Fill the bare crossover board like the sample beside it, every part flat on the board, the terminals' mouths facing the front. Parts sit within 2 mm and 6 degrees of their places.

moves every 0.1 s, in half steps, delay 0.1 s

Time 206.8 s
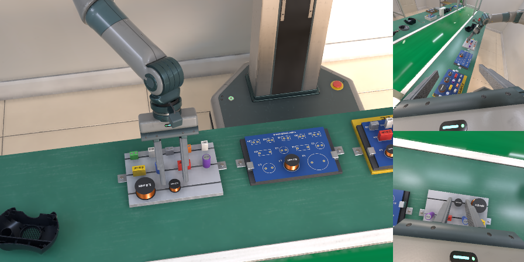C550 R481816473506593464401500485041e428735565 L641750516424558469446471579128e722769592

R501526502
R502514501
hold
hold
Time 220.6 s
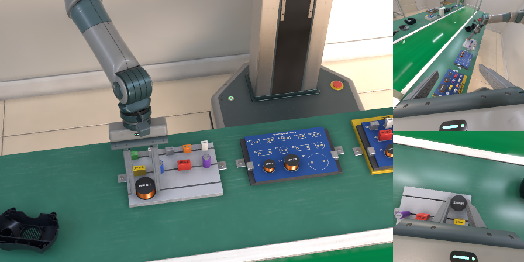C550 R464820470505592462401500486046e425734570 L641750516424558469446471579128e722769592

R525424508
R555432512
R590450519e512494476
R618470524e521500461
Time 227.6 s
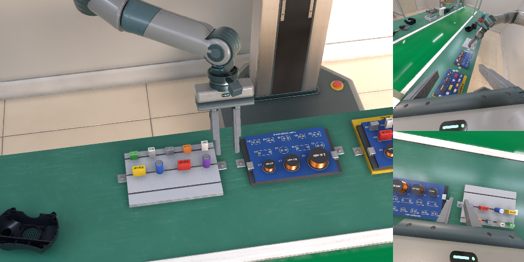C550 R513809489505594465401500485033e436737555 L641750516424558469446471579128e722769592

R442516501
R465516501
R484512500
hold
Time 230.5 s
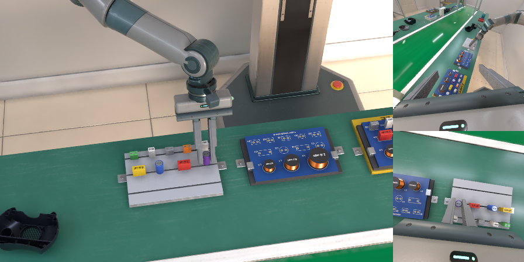C550 R500817489505594466401500485018e430736563 L641750516424558469446471579128e722769592

R573444517
R606466525
R628480528e565522418
R639490531e581526408
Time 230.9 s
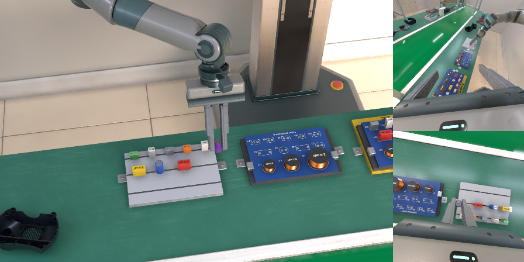C550 R509807491505594466401500485018e434736558 L641750516424558469446471579128e722769592

R641496532
R637498531
R628504530
R608514525499500498500
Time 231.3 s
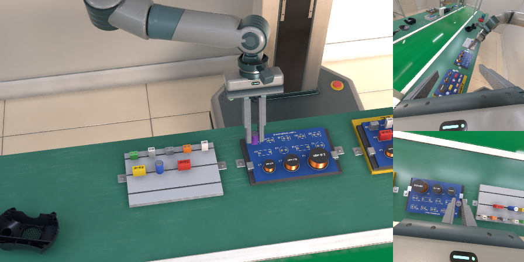C550 R532806496504594466401499485018e447740543 L641750516424558469446471579128e722769592

R584526521
R554540514e547530475
R527548509
R510546506
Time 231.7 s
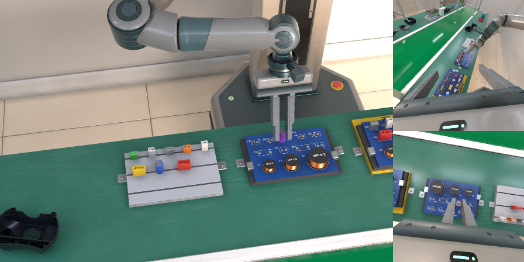C550 R546809499505594466401500485018e460746535 L642750516424558469446471579128e722769592

R501536504
R500520500
R500508500
hold
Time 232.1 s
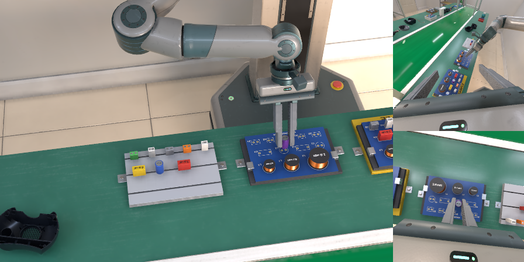C550 R548816500505594466401500485018e461749535 L641750516424558469446471579128e722769592

hold
hold
R499502502
R498506501
R500508500
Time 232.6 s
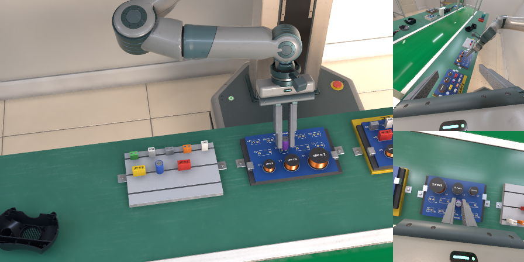C550 R548817500505594466401500485018e461750535 L642750516424558469446471579128e722769592

R500508500
R501508502
R499508502
R499508502
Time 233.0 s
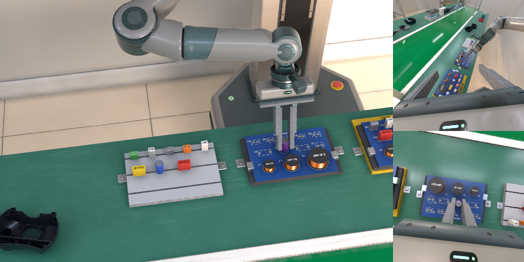C550 R548818499505594466401500485018e461751535 L642750516424558469446471579128e722769592

R499508502
hold
R501502502
hold
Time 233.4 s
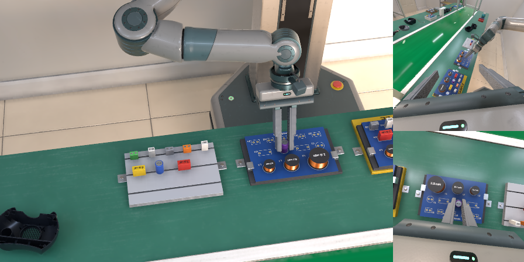C550 R548819500505594466401500485018e461751536 L642750516424558469446471579128e722769592

hold
R501500502500500500510
R501500502500500500509
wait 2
R499490502
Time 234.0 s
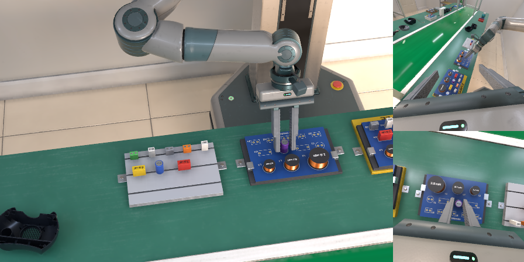C550 R548820500505594466401500485027e461752535 L642750516424558469446471579128e722769592

R499474502
R496456501
R491442498
R472444495
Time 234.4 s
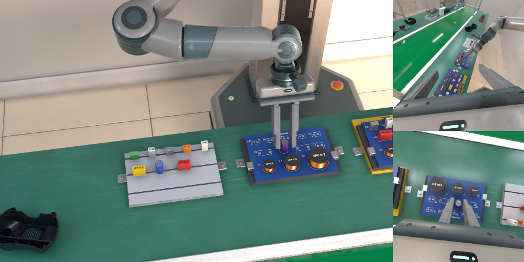C550 R548816500505594466401500485027e461750535 L642750516424558469446471579128e722769592

R439456490
R407472484e426458547
R380484479
R367492476500500500510
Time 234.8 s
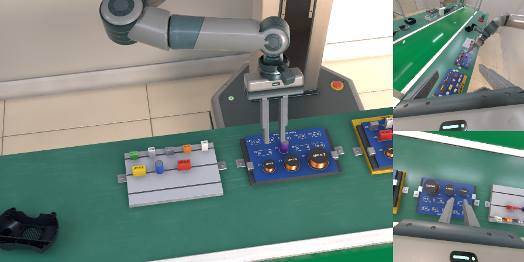C550 R541809498505594466401500485027e454745538 L642750516424558469446471579128e722769592

R361496476
R359498476500500500517
R357498477
R359500476
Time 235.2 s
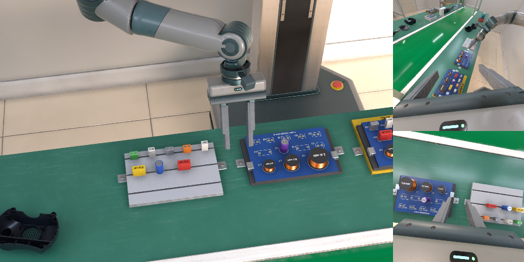C550 R517809493505594466401500485044e439739552 L641750516424558469446471579128e722769592

R365500475e440464578
R378504477
R395508481
R422514486
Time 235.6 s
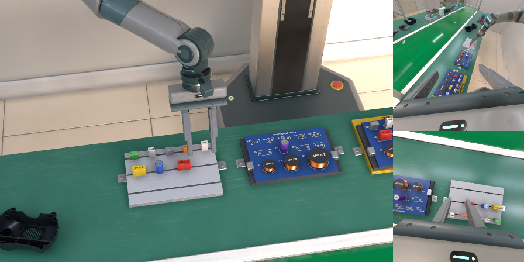C550 R498809490505594466401500485044e428733565 L641750516424558469446471579128e722769592

R448518493
R472516497
hold
hold
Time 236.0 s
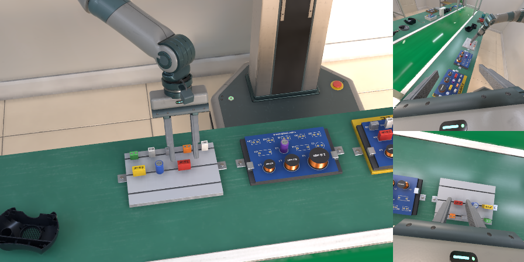C550 R487812488505594466401500485044e425732570 L641750516424558469446471579128e722769592

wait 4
R502498501
hold
hold
hold
R501510502
R501522504
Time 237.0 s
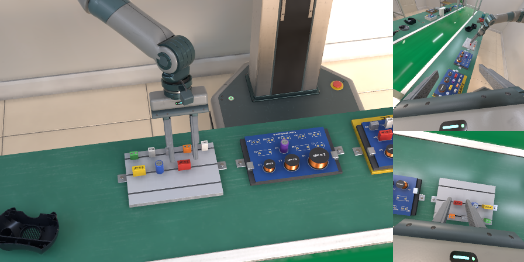C550 R487813487505594466401500485044e425732570 L641750516424558469446471579128e722769592

R501536504
R501540502
R501534502
R501524502
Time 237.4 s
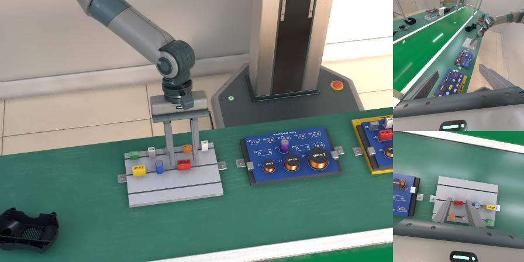C550 R487816488505594466401500485044e426734570 L641750516424558469446471579128e722769592

R501514502
hold
hold
hold
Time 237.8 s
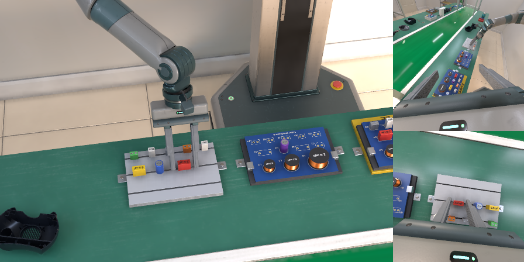C550 R487821488505594466401500485044e426735570 L641750516424558469446471579128e722769592

R501498502500500500460
R501498502500500500460
R501498502500500500470
hold
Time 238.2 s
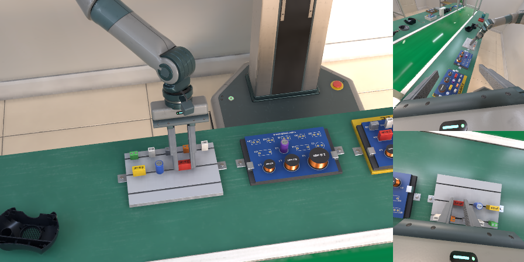C550 R487821488505594466401500485030e426735570 L641750516424558469446471579128e722769592

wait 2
R501496502
R501484502
R501466502
R502444501
R507430504
R529432509
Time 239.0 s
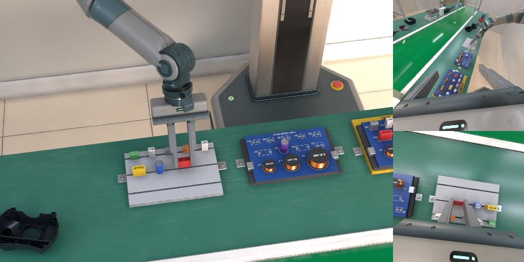C550 R487817488505594466401500485030e426734570 L641750516424558469446471579128e722769592

R556442514e512490474
R586460520e525500454
R610476524
R623486527
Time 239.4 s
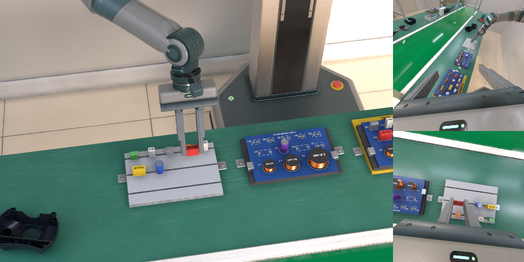C550 R494808489505594466401500485030e427732567 L641750516424558469446471579128e722769592

R630494529
R630496529
R628498530e575532416
R619502528e574532422
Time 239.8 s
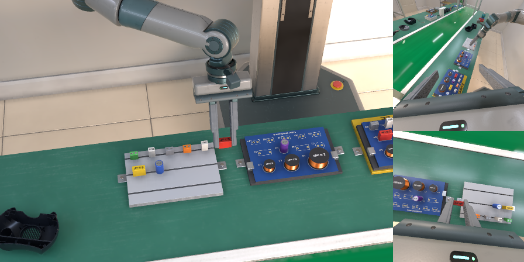C550 R514806493505594466401500485030e435736555 L641750516424558469446471579128e722769592

R608508525e574530428
R586520520e562534446
R564532516e550532462
R538542510499500498500e532530481
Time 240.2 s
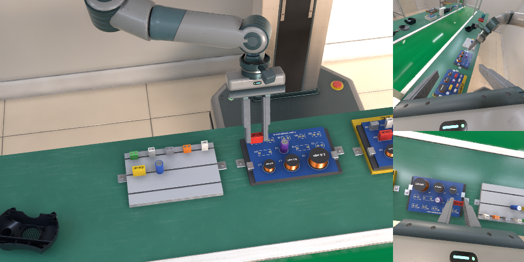C550 R532808497505594466401500485030e447741544 L641750516424558469446471579128e722769592

R518546505
R505542503
R501530502
hold
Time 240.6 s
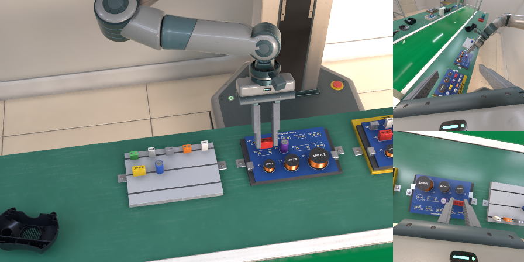C550 R537814498505594466401500486030e451746542 L642750516424558469446471579128e722769592

hold
hold
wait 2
R500502500
R500506500
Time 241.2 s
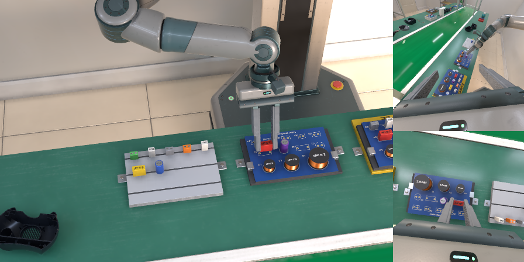C550 R537817498505594466401500485030e451747542 L641750516424558469446471579128e722769592

R500508500
R500508500
R501508502
R499508502
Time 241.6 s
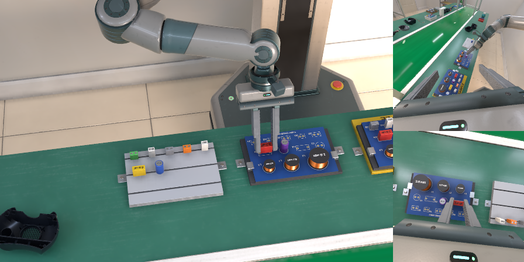C550 R537818498505594466401500485030e451748542 L641750516424558469446471579128e722769592

R499510502
R501510502
hold
hold
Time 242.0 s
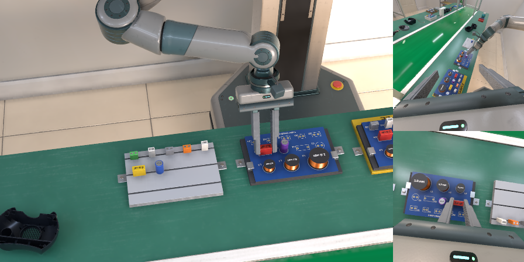C550 R537820498505594466401500485030e451748542 L641750516424558469446471579128e722769592

hold
R501500502500500500510
R501500502500500500508
hold
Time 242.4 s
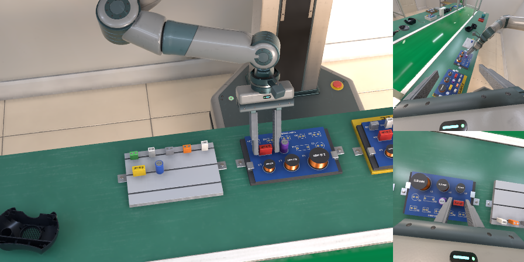C550 R537820498505594466401500485040e451749542 L641750516424558469446471579128e722769592

hold
R499488502
R499472502
R496454501
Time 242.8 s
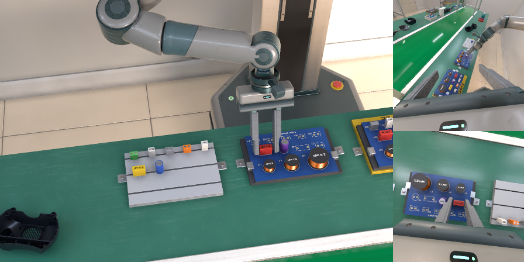C550 R537820498505594466401500485038e451749542 L641750516424558469446471579128e722769592

R492440500
R470442496
R439454490e454456529
R405472484
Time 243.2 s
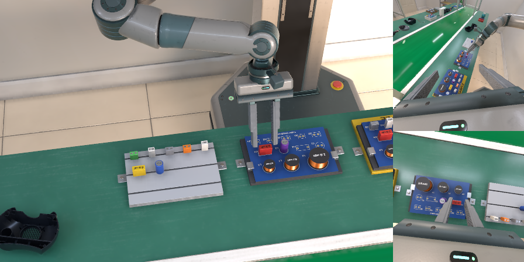C550 R534811498505594466401500485038e450745542 L642750516424558469446471579128e722769592

R378484479
R361492476498500501497
R354496475
R352496474
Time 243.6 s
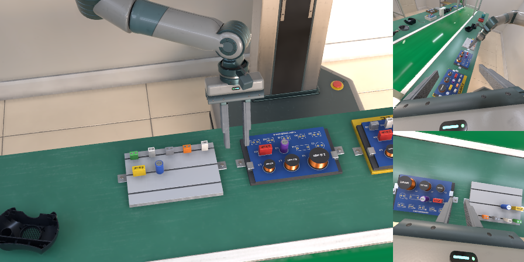C550 R515809494505594465401500485035e438738553 L641750516424558469446471579128e722769592

R352498474
R354498473
R358500474
R371502477498500501497
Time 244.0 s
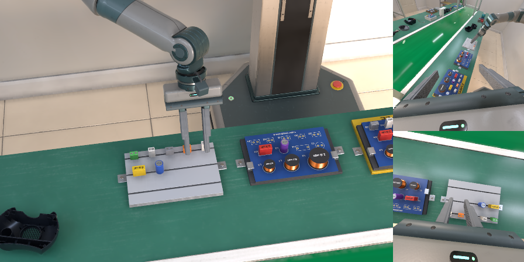C550 R492809489505594465401500485035e427733567 L641750516424558469446471579128e722769592

R390508482
R415512486e485484529
R444518492
R470516496
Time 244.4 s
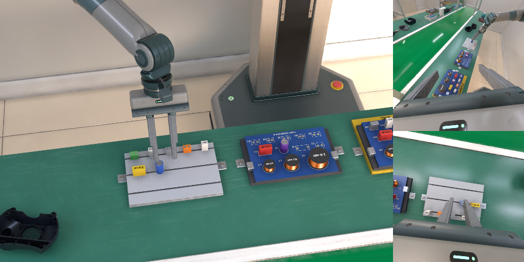C550 R475811486505593465401500485032e422730576 L641750516424558469446471579128e722769592

R487510499
hold
hold
hold
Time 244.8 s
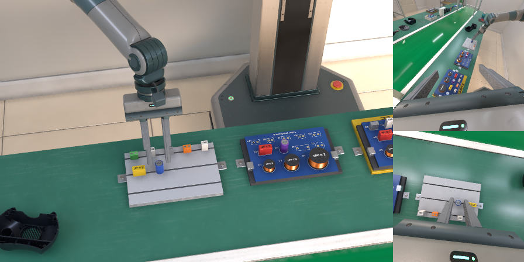C550 R472812485505593464401500485032e421729577 L641750516424558469446471579128e722769592

R501510502
R501522502
R501534502
R501536502
R501530502
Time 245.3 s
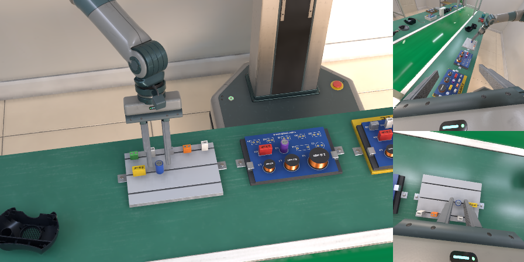C550 R472815485505593465401500485032e422730577 L641750516424558469446471579128e722769592

R501522502
R501514502
hold
hold
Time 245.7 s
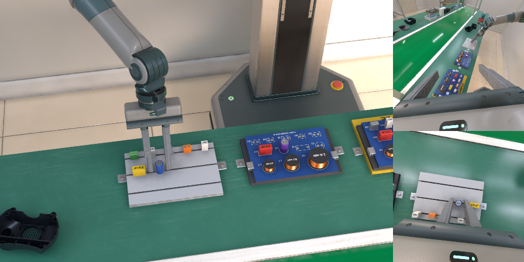C550 R472820485505593465401500485032e422731576 L641750516424558469446471579128e722769592

hold
R501498502500500500468
hold
hold
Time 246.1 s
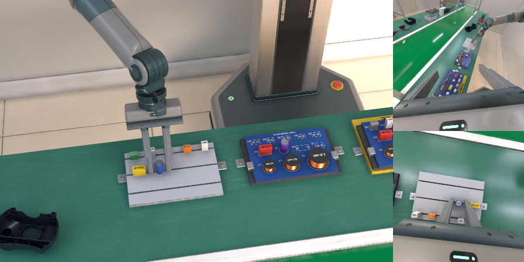C550 R472821485505593464401500485027e422731576 L641750516424558469446471579128e722769592

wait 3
R501496502
R501482502
R501464502
R502442501
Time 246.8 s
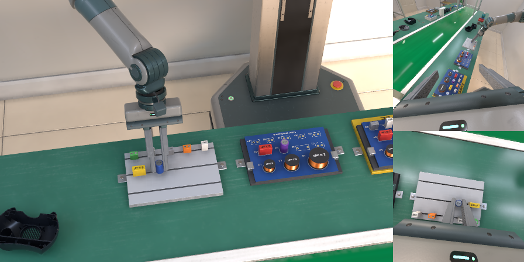C550 R472820485505593465401500485018e422731576 L641750516424558469446471579128e722769592

R509428504
R535430507
R566442513
R598462519
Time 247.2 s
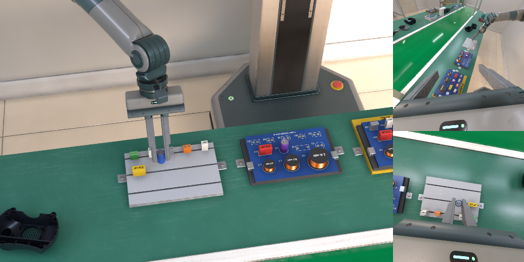C550 R475809486505593464401500485018e421729577 L641750516424558469446471579128e722769592

R620478521e531516440
R633490524e540520427
R637494525
R638496527
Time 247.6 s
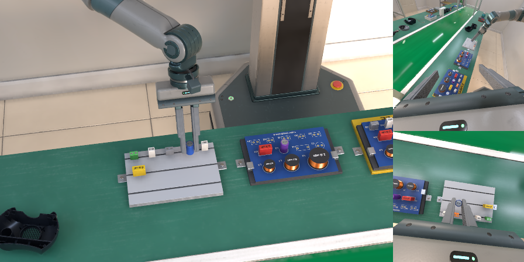C550 R493806489505593464401499485018e425731570 L641750516424558469446471579128e722769592

R638498527
R640498526
R640498526499500498500e581536408
R640498526e590530405
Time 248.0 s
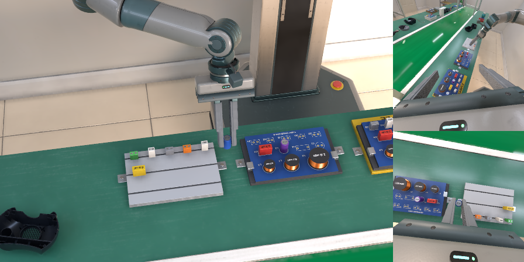C550 R513806493505593465401499485018e435736556 L641750516424558469446471579128e722769592

R638498527
R638498527
R638498527
R638498527
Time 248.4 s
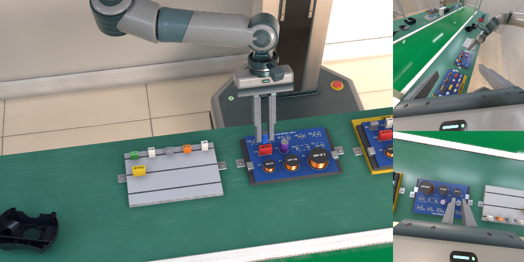C550 R538806497505593464401500485018e449741541 L641750516424558469446471579128e722769592

R637498525e628528422
R629500525e625524433
R616506522e616524446
R595516520e595526462
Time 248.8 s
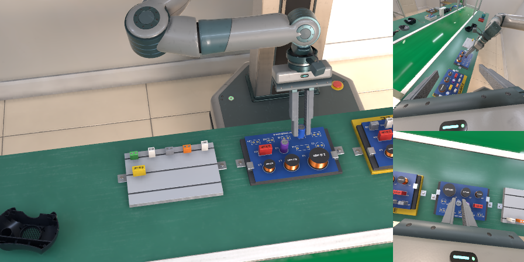C550 R559806501505593465401500486018e469746529 L642750516424558469446471579128e722769592

R573530516
R544540509
R522548506
R505542503
